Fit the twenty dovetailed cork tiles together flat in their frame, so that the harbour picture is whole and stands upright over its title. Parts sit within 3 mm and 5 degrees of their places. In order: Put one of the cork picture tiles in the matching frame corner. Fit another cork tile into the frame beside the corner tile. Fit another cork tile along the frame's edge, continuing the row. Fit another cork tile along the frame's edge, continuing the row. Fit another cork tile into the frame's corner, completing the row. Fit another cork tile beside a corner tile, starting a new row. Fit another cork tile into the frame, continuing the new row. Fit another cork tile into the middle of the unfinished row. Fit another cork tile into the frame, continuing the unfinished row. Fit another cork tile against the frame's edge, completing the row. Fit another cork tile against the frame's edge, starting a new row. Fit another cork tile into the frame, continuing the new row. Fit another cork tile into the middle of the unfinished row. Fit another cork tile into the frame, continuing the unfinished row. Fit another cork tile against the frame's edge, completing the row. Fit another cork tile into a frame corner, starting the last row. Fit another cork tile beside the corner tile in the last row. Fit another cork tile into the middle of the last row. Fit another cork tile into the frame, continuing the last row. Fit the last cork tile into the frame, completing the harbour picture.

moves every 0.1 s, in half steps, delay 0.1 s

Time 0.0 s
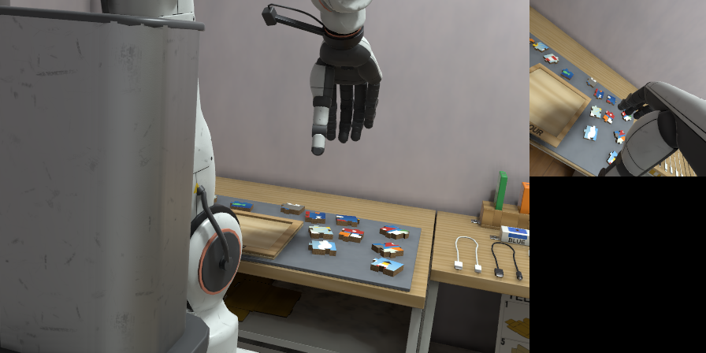C514 R533548512500600500529500596136t521485675i530648677m506649678r482650673l460647646e472476392

hold
Ri499500500m500497500
Ri497500500m500473498r500485502l500497502
Ri494500500m501438479r501441491l502469509
Ri493500499m502424446r502417458l509424494
Rm503446440r503431425l510414454
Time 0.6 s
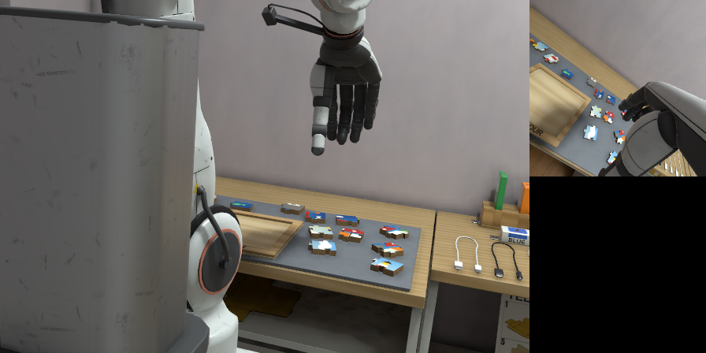C514 R533548512500600500529500596126t521485675i527648677m506616673r482625674l461637651e472476392

Rm502478458r502469435l506447436
Rl501487452
R500500500m500498491r501500492l499502479
Ri500501500m500500493r501500497l501501492
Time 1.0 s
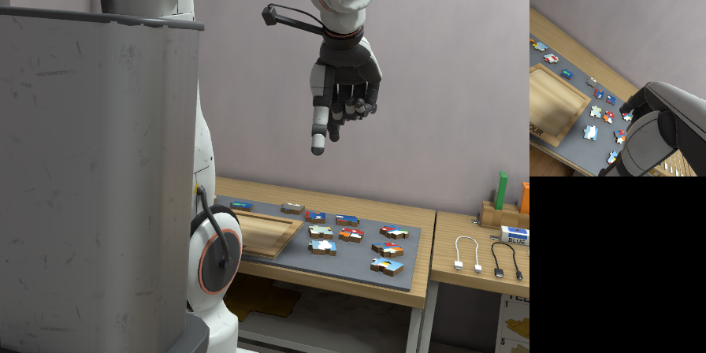C514 R533548512500600500529500596097t521484675i522643678m509562612r485557597l469554593e472476392

R490502502500506500500t500506501i500496500
R476504506500516500500t500511501i500490500l501500498
R460508508500524500500t500513501i500488500
R451512512500530500500t500513500i500489500
